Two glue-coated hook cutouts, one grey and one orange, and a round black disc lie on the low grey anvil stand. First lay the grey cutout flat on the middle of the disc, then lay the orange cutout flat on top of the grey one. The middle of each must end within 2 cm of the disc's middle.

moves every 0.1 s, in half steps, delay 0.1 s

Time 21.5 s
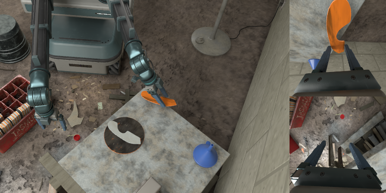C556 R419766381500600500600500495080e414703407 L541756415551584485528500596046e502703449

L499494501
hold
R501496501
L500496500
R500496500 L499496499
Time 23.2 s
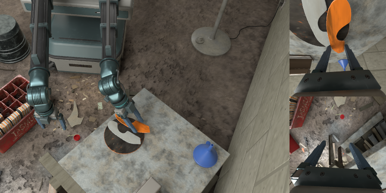C556 R419765381500600500600500495080e414702407 L509755379547584475547500588046e479702421

L461496459499508501500
L477494477
L491494490
hold
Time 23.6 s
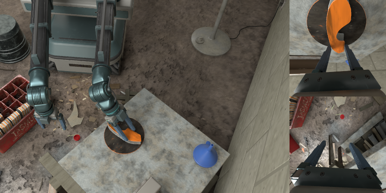C556 R419765381500600500600500495080e414702407 L502755371546584472551500586046e472702413

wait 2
R500502500 L500500503
R500514500e500518500 L500514503e500518500
R501526501e500530500 L500526500e499530499
R501528501e500532500 L500528500e500532497
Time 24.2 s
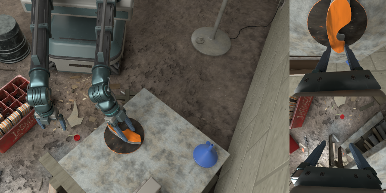C556 R419766381500600500600500495080e414703407 L502757371546584472551500586046e472703413

R499516501e500522500 L500516500e500522500
R499502501
hold
hold
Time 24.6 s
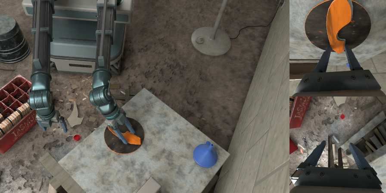C556 R419771382500600500600500495080e414708407 L502761370546585472551500586046e472708413

R500496500
L500496500500500500534
L501496501
hold
L500494503
